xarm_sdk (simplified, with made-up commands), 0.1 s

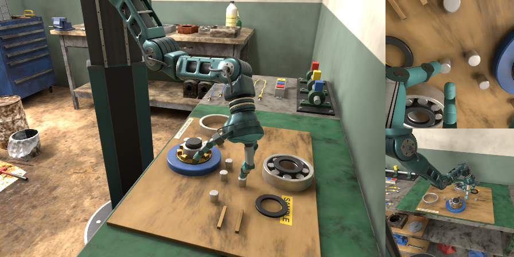R 572 236 68, 0 -1 -100, -100 7 0, 90, tips 0 -24 152, 97 56 135, -21 12 152. Base. Camera 1130 -70 502, -85 27 -46, 31 95 -1
arm.set_servo_cartesian([572.1, 235.6, 68.1, 179.8, -0.3, -94.2])
arm.set_gripper_position(518)
arm.move_thumb(0.0, -23.7, 152.4)
arm.move_index(97.3, 56.2, 135.5)
arm.move_middle(-20.8, 12.0, 152.1)
base.move(0.0, 0.0, 0.0)

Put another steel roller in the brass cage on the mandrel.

arm.set_servo_cartesian([571.8, 235.7, 65.7, 180.0, -0.3, -94.1])
arm.set_gripper_position(519)
arm.move_thumb(0.0, -23.6, 152.3)
arm.move_index(97.4, 56.6, 135.3)
arm.move_middle(-20.4, 12.4, 152.2)
base.move(-0.3, 0.0, 0.0)
